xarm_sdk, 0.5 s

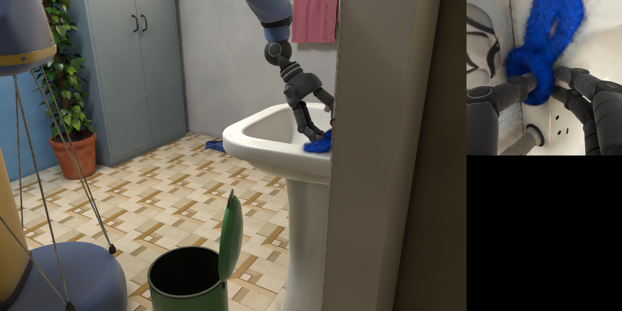R 929 -356 779, 40 -48 -78, -49 60 -63, 20, tips 0 -21 177, 15 22 179, -15 20 179. Camera 485 -1233 1084, 18 92 -36, 98 -21 -3
arm.set_servo_cartesian([928.8, -355.6, 779.5, -141.2, 0.2, -140.7])
arm.set_gripper_position(111)
arm.move_thumb(0.0, -21.2, 177.2)
arm.move_index(15.2, 22.2, 179.0)
arm.move_middle(-15.2, 20.2, 178.6)

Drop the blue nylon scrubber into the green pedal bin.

arm.set_servo_cartesian([904.8, -341.5, 818.5, -141.2, 0.2, -141.1])
arm.set_gripper_position(1)
arm.move_thumb(0.0, -14.2, 175.2)
arm.move_index(15.2, 14.2, 176.8)
arm.move_middle(-15.2, 13.6, 176.9)
